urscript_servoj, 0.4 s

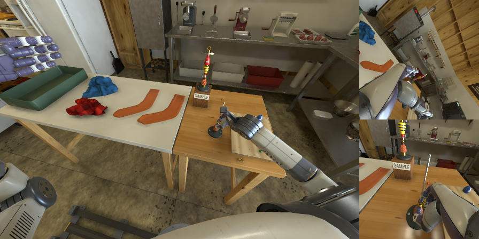R joints -4 50 -5 125 20 -66 84, 512 -335 870, 38 35 -86, 74 -67 6, 2, tips 18 34 106, 18 59 108, 6 44 66, -10 42 59, -22 40 54. L joints 48 21 17 119 83 -92 93, 479 182 1299, -4 -100 7, -98 5 20, 96, tips 15 12 123, 21 -106 124, 4 -106 125, -13 -107 122, -28 -104 102. Torso joints 675. Camera 127 -22 1387, 66 -19 -73, -27 -96 0
servoj([-0.0769, 0.8733, -0.0786, 2.1793, 0.3462, -1.1551, 1.4675]) # right
rq_move(249) # right
set_thumb([0.018, 0.034, 0.106]) # right
set_index([0.018, 0.059, 0.108]) # right
set_middle([0.006, 0.044, 0.066]) # right
set_ring([-0.010, 0.042, 0.059]) # right
set_little([-0.022, 0.040, 0.054]) # right
servoj([0.8402, 0.3661, 0.2962, 2.0850, 1.4403, -1.6019, 1.6181]) # left
rq_move(0) # left
set_thumb([0.015, 0.012, 0.123]) # left
set_index([0.021, -0.106, 0.124]) # left
set_middle([0.004, -0.106, 0.125]) # left
set_ring([-0.013, -0.107, 0.122]) # left
set_little([-0.028, -0.104, 0.102]) # left
set_torso([0.675])

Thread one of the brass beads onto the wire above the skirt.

servoj([-0.0791, 0.8722, -0.0781, 2.1808, 0.3428, -1.1552, 1.4691]) # right
rq_move(230) # right
set_thumb([0.018, 0.029, 0.106]) # right
set_index([0.018, 0.064, 0.107]) # right
set_middle([0.006, 0.044, 0.067]) # right
set_ring([-0.010, 0.042, 0.060]) # right
